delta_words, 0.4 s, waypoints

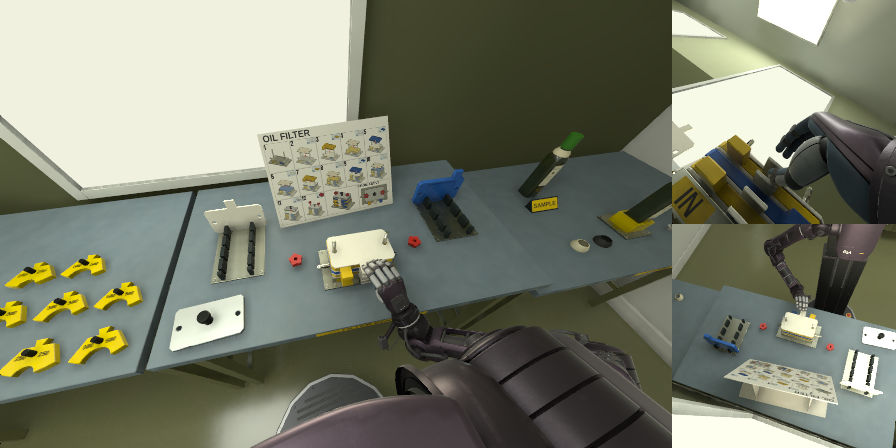R 77 497 267, -51 10 86, -22 -98 -2, 21, tips 12 20 105, 18 54 105, 4 54 105, -11 54 102, -23 55 92. Base. Head -20 50. Camera 601, 0 77 64, 100 0 0

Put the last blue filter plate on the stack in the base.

R right 59 up 89 away 76 tipnear 11 cw 20 tipright 11 close 4t501504499i501500500m500501500r500500500l500500500
